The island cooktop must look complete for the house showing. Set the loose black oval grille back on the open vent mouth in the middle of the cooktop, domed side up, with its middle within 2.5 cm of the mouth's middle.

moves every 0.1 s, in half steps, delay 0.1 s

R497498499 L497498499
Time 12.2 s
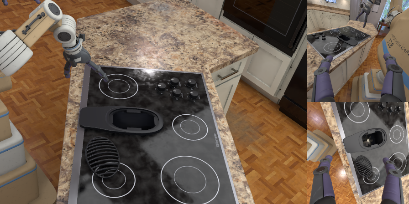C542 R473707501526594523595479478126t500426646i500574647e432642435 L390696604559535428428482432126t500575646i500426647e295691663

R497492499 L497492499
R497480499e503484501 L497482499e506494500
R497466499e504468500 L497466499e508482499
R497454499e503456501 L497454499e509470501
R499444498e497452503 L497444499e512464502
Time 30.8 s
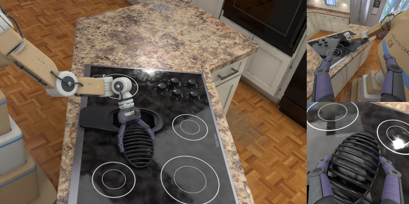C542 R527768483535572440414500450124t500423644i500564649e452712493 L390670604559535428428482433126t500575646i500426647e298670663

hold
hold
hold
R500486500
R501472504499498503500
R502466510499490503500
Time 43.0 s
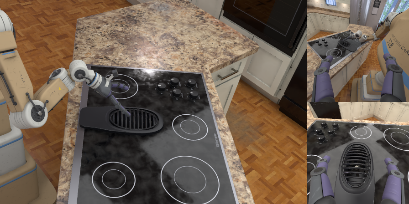C542 R511740516581558509511500401126t500421644i500578645e439714457 L390670604559535428428482432126t500575646i500426647e298670663

hold
hold
R500498496
hold
hold
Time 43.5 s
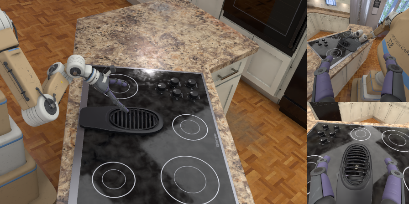C542 R510738515581558508511500401126t500421644i500578645e442713458 L390670604559535428428482432126t500575646i500426647e298670663

hold
hold
hold
hold
hold
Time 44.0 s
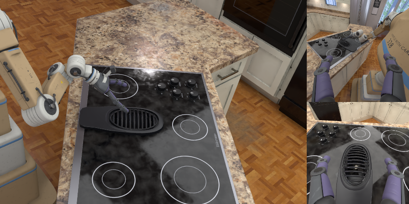C542 R510738515581558508510500401126t500421644i500578645e442713458 L390670604559535428429482432126t500575646i500426647e298670663

hold
hold
hold
hold
hold
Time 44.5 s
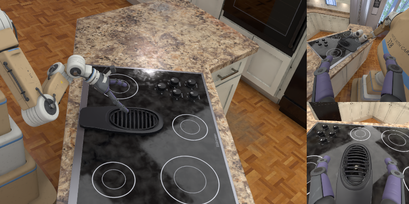C542 R510738515581558508510500401126t500421644i500578645e442713458 L390670604559535428428482432126t500575646i500426647e298670663

done
